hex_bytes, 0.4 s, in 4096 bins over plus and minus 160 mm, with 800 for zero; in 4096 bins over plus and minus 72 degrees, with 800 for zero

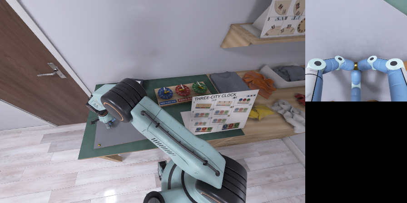R -310 722 302, 0 100 -1, -12 1 99, 8, tips 0 -12 132, 10 6 132, -11 6 132. Base. Head -7 56. Camera 734, 0 83 56, 100 0 0

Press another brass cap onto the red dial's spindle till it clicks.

76A82D6FA80080081DF8D800800800800800800800800800800800800800800
